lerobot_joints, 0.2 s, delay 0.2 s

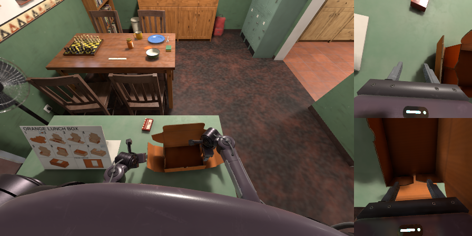R joints 3 4 -16 82 -39 -82 -49, 418 -111 81, -1 -1 -100, 98 22 -1, 74. L joints -33 4 4 107 -8 -51 21, 341 256 77, 38 0 -93, 21 -97 8, 56. Torso joints 931. Base. Camera 120 11 851, 56 7 -82, 13 -99 0
{"right_j1.pos": 3.0, "right_j2.pos": 4.4, "right_j3.pos": -16.0, "right_j4.pos": 81.5, "right_j5.pos": -38.5, "right_j6.pos": -82.1, "right_j7.pos": -48.8, "right_grip.pos": 68, "left_j1.pos": -33.1, "left_j2.pos": 3.7, "left_j3.pos": 4.1, "left_j4.pos": 106.7, "left_j5.pos": -8.4, "left_j6.pos": -51.3, "left_j7.pos": 20.5, "left_grip.pos": 51, "t1.pos": 931.2, "forward.pos": 0.0, "left.pos": 0.0, "turn_left.pos": 0.0}

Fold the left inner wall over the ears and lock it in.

{"right_j1.pos": 3.4, "right_j2.pos": 5.4, "right_j3.pos": -17.1, "right_j4.pos": 80.4, "right_j5.pos": -37.7, "right_j6.pos": -80.1, "right_j7.pos": -48.7, "right_grip.pos": 67, "left_j1.pos": -30.1, "left_j2.pos": 6.4, "left_j3.pos": -12.1, "left_j4.pos": 109.9, "left_j5.pos": 11.2, "left_j6.pos": -57.1, "left_j7.pos": 16.4, "left_grip.pos": 51, "t1.pos": 930.4, "forward.pos": 0.0, "left.pos": -0.1, "turn_left.pos": 0.0}
